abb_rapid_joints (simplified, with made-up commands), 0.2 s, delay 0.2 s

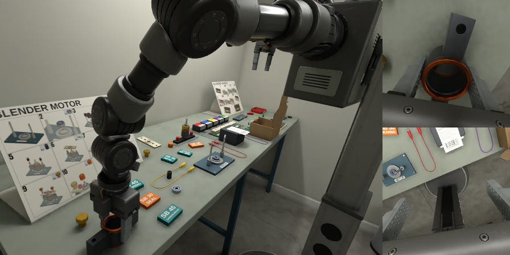R joints 142 12 -118 128 -46 31 -154, 376 -93 429, 0 0 -100, 0 -100 0, 110. L joints 75 87 -132 81 -32 7 16, 232 704 31, 0 0 -100, -95 -30 0, 58. Torso joints 914. Base. Camera -152 878 447, 66 -68 -32, -68 -72 11
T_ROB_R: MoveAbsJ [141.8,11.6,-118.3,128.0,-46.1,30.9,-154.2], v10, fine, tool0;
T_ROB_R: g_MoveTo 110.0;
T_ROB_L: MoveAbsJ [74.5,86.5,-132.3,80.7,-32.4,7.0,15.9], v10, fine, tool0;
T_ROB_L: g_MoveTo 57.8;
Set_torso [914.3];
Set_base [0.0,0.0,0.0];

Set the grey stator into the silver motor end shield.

T_ROB_R: MoveAbsJ [141.8,11.8,-118.4,128.1,-46.1,30.8,-154.4], v10, fine, tool0;
T_ROB_L: MoveAbsJ [81.7,93.8,-123.1,96.2,-48.6,-3.6,18.0], v400, fine, tool0;
T_ROB_L: g_MoveTo 47.8;
